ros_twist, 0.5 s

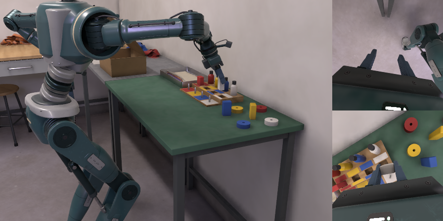R 579 -258 890, 38 -18 -91, -43 -90 -1, 34. L 128 396 702, 8 -3 -100, -31 -95 1, 60. Base. Camera -447 -1420 1305, 51 79 -34, 84 -54 -1

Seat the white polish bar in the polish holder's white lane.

right_twist: {linear: {x: 0.037, y: 0.027, z: -0.025}, angular: {x: 0.01, y: 0.00, z: 0.49}}
right_gripper: {position: 0.029}
left_twist: {linear: {x: 0.000, y: 0.000, z: 0.000}, angular: {x: 0.00, y: 0.00, z: 0.00}}
left_gripper: {position: 0.060}
cmd_vel: {linear: {x: 0.000, y: 0.000}, angular: {z: 0.000}}
